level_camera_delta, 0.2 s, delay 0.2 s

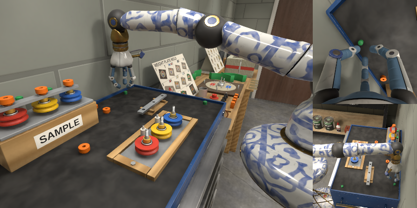R -137 239 745, 0 99 16, 0 16 -99, 27, tips 0 -22 147, 19 11 147, -19 11 146. Base. Camera 295, 0 41 91, 100 -1 0

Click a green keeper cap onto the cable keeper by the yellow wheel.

R500513501500500500500t500500500i500500500m500500500 B500500500
